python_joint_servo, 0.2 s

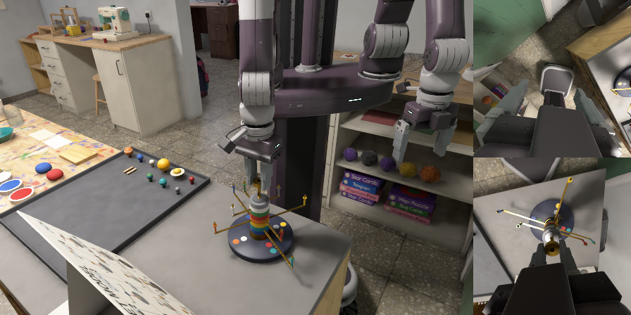R joints 13 16 33 106 0 25 -148, 386 -265 186, 0 0 -100, 70 71 0, 29. L joints -12 14 29 106 0 31 12, 396 119 218, 0 0 -100, 0 -100 0, 94. Torso joints 764. Base. Camera 990 -377 621, -85 9 -51, 14 99 -6
right.servo_j([0.229, 0.274, 0.570, 1.852, 0.000, 0.443, -2.589])
right.gripper.move(0.029)
left.servo_j([-0.204, 0.242, 0.503, 1.849, -0.001, 0.548, 0.205])
left.gripper.move(0.094)
torso.move(0.764)
base.move(0.000, 0.000, 0.000)

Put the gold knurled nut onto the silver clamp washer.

right.servo_j([0.229, 0.283, 0.575, 1.848, 0.000, 0.433, -2.589])
right.gripper.move(0.019)
